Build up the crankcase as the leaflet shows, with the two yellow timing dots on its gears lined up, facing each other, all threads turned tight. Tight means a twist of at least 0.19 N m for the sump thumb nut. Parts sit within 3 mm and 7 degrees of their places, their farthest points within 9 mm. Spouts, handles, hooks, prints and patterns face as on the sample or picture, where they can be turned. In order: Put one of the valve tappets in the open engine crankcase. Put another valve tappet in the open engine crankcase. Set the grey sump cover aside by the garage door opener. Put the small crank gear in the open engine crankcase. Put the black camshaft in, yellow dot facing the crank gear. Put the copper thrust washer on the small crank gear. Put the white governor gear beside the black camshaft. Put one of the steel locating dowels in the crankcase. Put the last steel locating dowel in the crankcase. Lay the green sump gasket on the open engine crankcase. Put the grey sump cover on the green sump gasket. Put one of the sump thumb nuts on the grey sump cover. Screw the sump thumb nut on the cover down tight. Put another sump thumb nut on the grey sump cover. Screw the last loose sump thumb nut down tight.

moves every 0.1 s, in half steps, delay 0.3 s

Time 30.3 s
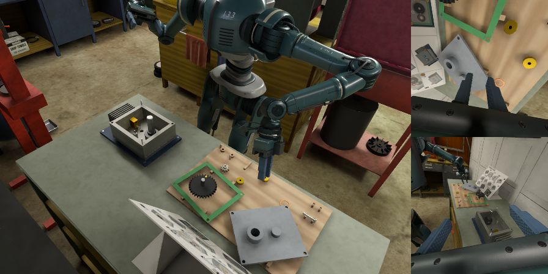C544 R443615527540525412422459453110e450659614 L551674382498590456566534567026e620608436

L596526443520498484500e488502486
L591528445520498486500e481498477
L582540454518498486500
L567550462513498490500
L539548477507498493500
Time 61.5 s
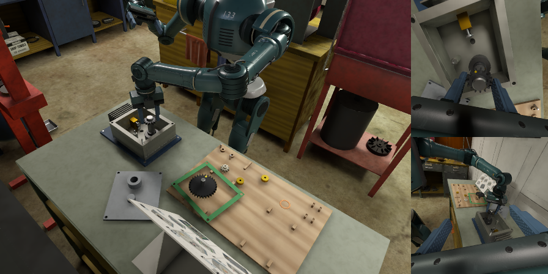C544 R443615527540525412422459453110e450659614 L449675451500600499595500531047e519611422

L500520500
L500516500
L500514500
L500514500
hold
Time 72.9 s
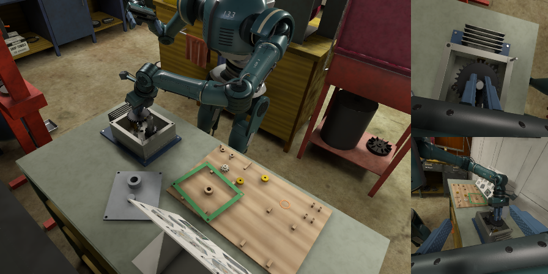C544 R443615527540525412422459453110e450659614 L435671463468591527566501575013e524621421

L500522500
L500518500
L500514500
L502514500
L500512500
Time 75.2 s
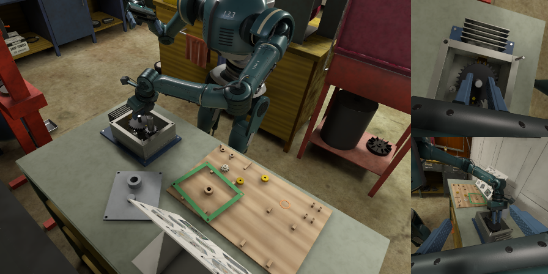C544 R443615527540525412422459453110e450659614 L435671463466591523562504578028e524620421

L582484438480470512500
L589500434482472514500
L591508435484474516500e606498477
L593512435484474516500e613500484
L593516435486476514500
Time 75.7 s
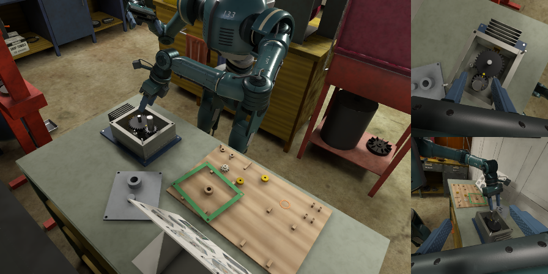C544 R443615527540525412422459453110e450659614 L450658451454589497538523590046e544613412

L592518437490478513500
L592522437493478511500
L592522437495480509500
L592522439497480508500
L594522439501482504500
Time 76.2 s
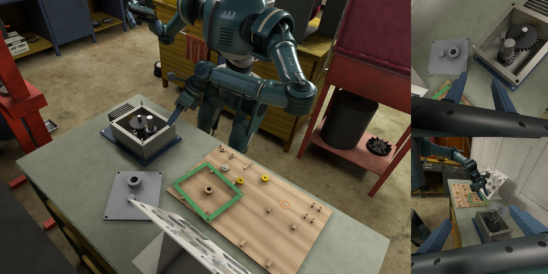C544 R443615527540525412422459453110e450659614 L475661433445580476513536592046e575614411

L594524441506482501500
L596524441510482497500
L596524441513482496500
L596524441515482492500
L598526443518482488500
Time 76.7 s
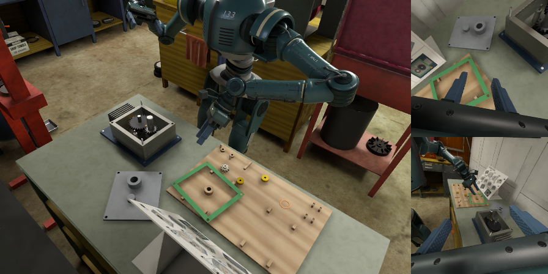C544 R443615527540525412422459453110e450659614 L499668417446578468495535593046e604608422

L598526443522482487500e544482540
L597528445524482483500
L597526445525482481500
L599526448525482479500
L597524449525482477500
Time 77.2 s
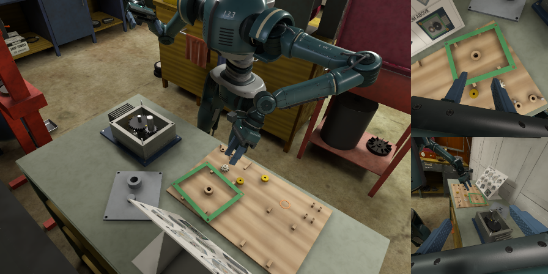C544 R443615527540525412422459453110e450659614 L525675402459587474482521596046e618601433

L595526451523482475500
L593528451523480475500
L590532453521480474500
L582542458517480476500
L567550464513480479500
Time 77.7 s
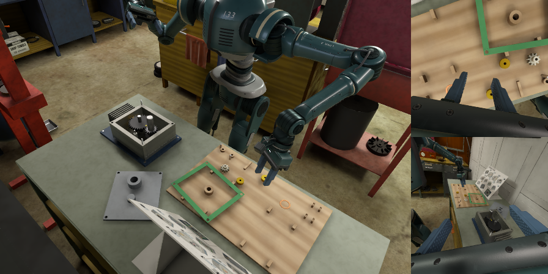C544 R443615527540525412422459453110e450659614 L550682388482598489469505595046e618600433

L539548481508486487500
L515538494503492494500
L502522500500498498500
hold
hold
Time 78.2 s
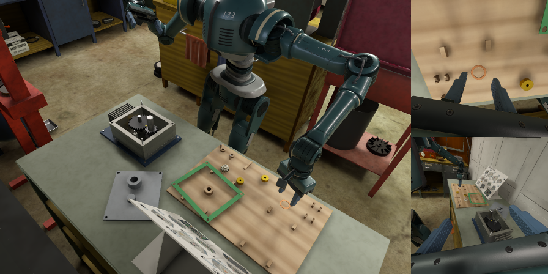C544 R443615527540525412422459453110e450659614 L567693379500600501454499589046e613604428

hold
L500510500
L500522500
L500528502
L500526500
L500514500
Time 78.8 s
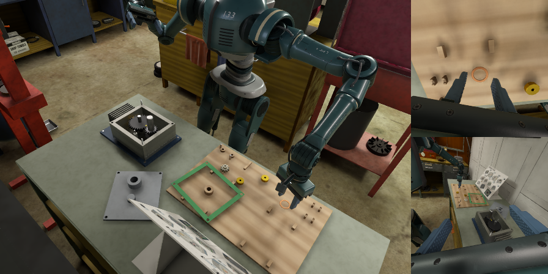C544 R443615527540525412422459453110e450659614 L567696379500600501454499589046e612605427

hold
L500500500
L500500500500500500497
hold
L500500500500500500497
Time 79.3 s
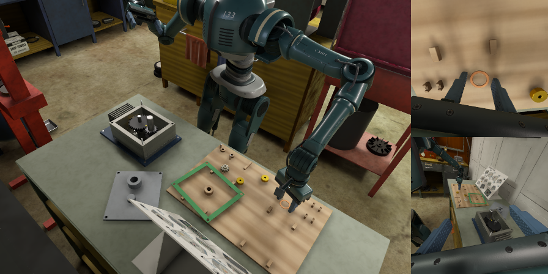C544 R443615527540525412422459453110e450659614 L567701379500600501454499589046e611606426

hold
L500500500500500500497
hold
L500500500500500500497
hold
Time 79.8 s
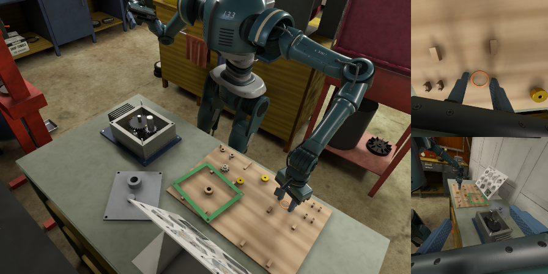C544 R443615527540525412422459453110e450659614 L567701379500600501454499589037e611606426

L500500500500500500497
hold
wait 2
L500486500
L496470501498500502500
L479450509491500507500
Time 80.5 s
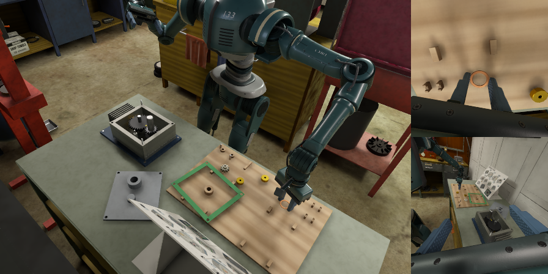C544 R443615527540525412422459453110e450659614 L567701379500600501454499589035e611606426

L457440519484502512500
L432446530476504517500e531484528
L415458540471504521500e523492523
L406468545469502522500
L406472547469502520500
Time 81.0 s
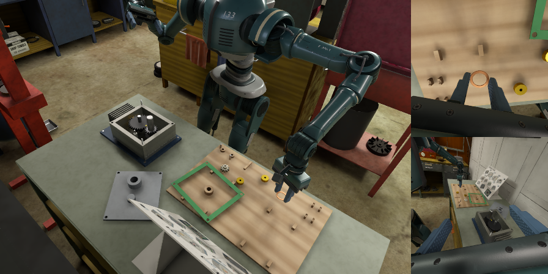C544 R443615527540525412422459453110e450659614 L559689383492599490455506589035e616601432

L403472549471504521500
L401470548471504521500
L403470549474502519500
L403472551478502515500
L403472551482502512500
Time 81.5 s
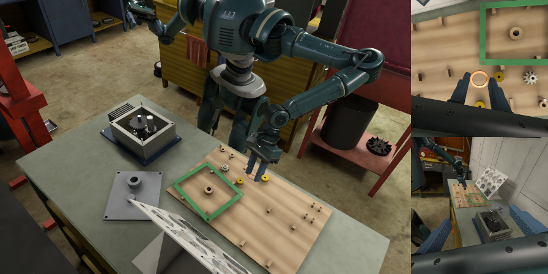C544 R443615527540525412422459453110e450659614 L533680396472589464455521587035e617602432

L405472551487502508500
L407472553492504503500
L407474555
L407474555502502496500e383528451
L409476555507502493500e376518459
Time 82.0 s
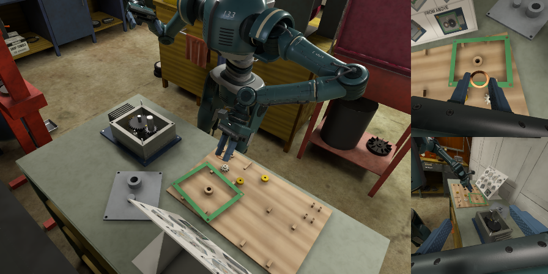C544 R443615527540525412422459453110e450659614 L508672410463580452455530584035e600610420

L410476558512504487500e369512470
L412478560518504484500e371506480
L412478560522502483500
L412478562525502481500
L412478564529504479500
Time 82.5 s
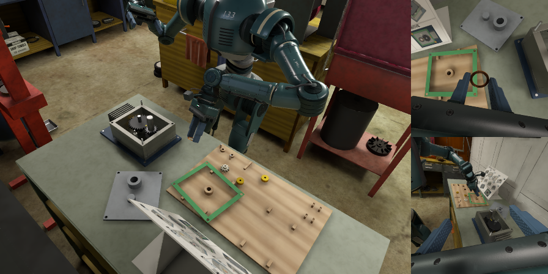C544 R443615527540525412422459453110e450659614 L484666425469586459459527587035e568615410

L416480564531504478500
L416482562529504477500
L418484560529504479500
L423498555526504481500
L436516547522502485500
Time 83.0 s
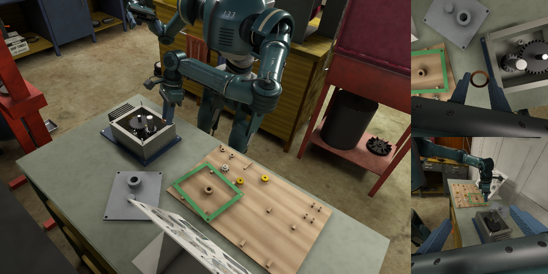C544 R443615527540525412422459453110e450659614 L462660441488598482466513593035e535614415

L462530528515502490500
L487532508
L500522500
L502508498
L500500500500500500500
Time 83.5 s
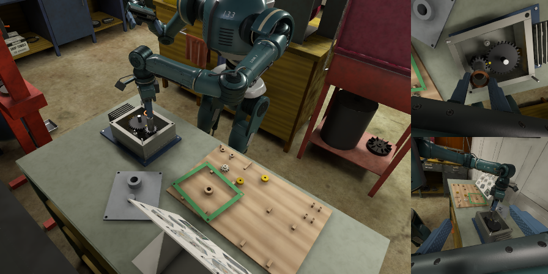C544 R443615527540525412422459453110e450659614 L449664451500600499469501595035e519617423

hold
L500500500
L502502498500500500496
L502506498
L502512500
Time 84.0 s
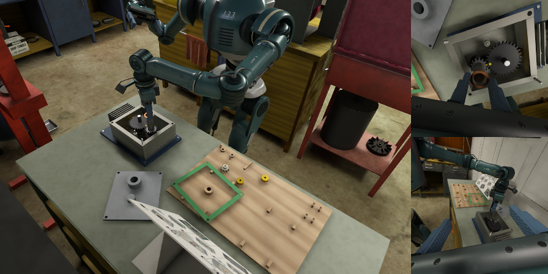C544 R443615527540525412422459453110e450659614 L449665451500600499469501595035e519617423

L500516502
L500518500
L500524500
L500532500
L500540500
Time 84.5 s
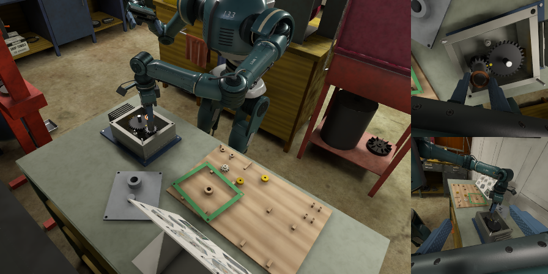C544 R443615527540525412422459453110e450659614 L449668452500600499469501595034e519618423

L500542500
L500538500
L500532500
L500522500
L500516500
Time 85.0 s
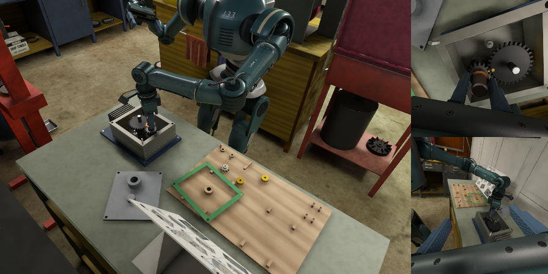C544 R443615527540525412422459453110e450659614 L449678452500600499469501595034e520623424

hold
hold
hold
L500500500500500500510
L500500500500500500508
